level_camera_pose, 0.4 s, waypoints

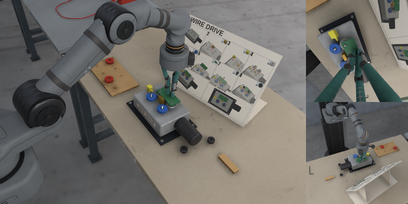R 84 770 843, 0 100 1, 59 -1 81, 9. Base. Camera 877, 1 70 71, 100 -2 0
R521693461500600501559499581009 B500500500

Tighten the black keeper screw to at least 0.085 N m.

R521693461501600501600499507000
